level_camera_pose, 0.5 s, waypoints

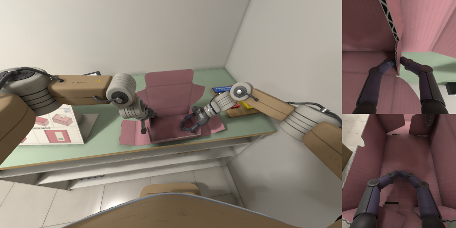R 60 502 316, -72 68 -12, -16 0 99, 0, tips 0 -6 145, 0 7 146. L -113 479 369, 6 86 50, -99 12 -9, 0, tips 0 8 144, 0 -5 144. Base. Head -2 51. Camera 529, 0 78 63, 100 0 0
R515625329428568488484500599000t500500500i500500500 L472620342506586550401512491000t500500500i500500500 B500500500 E500500

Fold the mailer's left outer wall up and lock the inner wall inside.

R512628333428568488484500599000t500503499i500496498 L472621342506587550401512491000t500482490i500528482
